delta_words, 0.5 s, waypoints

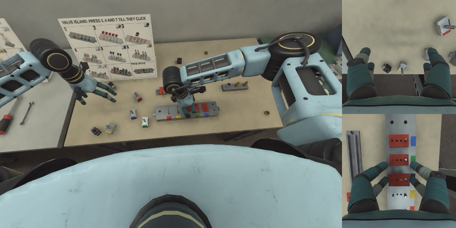R 99 503 260, 42 90 4, 9 0 -100, 45, tips 19 -30 131, 19 30 131, -19 31 131, -19 -31 131. L -326 446 271, 0 100 0, 100 0 9, 112, tips 19 66 131, 19 -66 131, -19 -66 131, -19 66 131. Base. Camera 570, 0 92 40, 100 0 0

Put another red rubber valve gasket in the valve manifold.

R left 1 down 12 tipaway 0 close 1t500500500i500500499m500491499r500509499 L right 0 tipaway 0 B500501500
